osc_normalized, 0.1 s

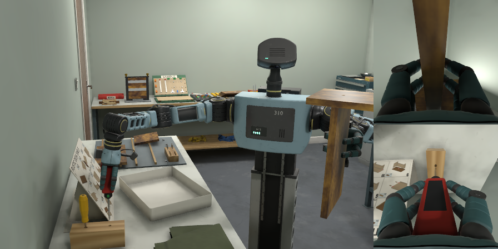R 598 -475 234, 10 -14 -99, 84 54 1, 37, tips 19 -27 130, 19 26 130, -19 27 130, -19 -26 130. L 598 273 459, 99 -17 0, 17 99 0, 8, tips 19 9 130, 19 -16 130, -19 -16 130, -19 9 130. Base. Camera 1624 259 759, -89 -37 -24, -39 92 0

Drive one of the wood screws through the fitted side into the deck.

[-0.011, 0.018, 0.129, -0.028, -0.040, 0.090, 0.62, 0.000, 0.000, 0.000, 0.000, -0.010, -0.003, 0.000, -0.007, -0.003, 0.000, 0.010, -0.003, 0.000, 0.000, 0.000, 0.000, 0.000, 0.000, 1.00, 0.000, 0.000, 0.000, 0.000, 0.000, 0.000, 0.000, 0.000, 0.000, 0.000, 0.000, 0.000, 0.000, 0.000, 0.000]
